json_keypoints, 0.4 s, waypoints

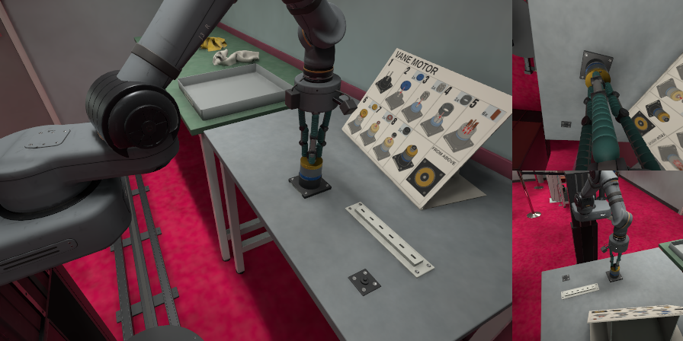R 594 43 105, 0 0 -100, 56 83 0, 26. Base. Camera 209 -477 535, 32 73 -60, 90 -43 -5
{"arm": {"points": [594.0, 43.4, 224.6, 581.5, 24.2, 104.7, 607.1, 62.2, 104.6]}, "base": [0.0, 0.0, 0.000]}

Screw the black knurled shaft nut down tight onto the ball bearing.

{"arm": {"points": [594.3, 43.3, 224.8, 576.1, 40.9, 104.8, 612.6, 45.1, 104.8]}, "base": [0.0, 0.2, 0.000]}
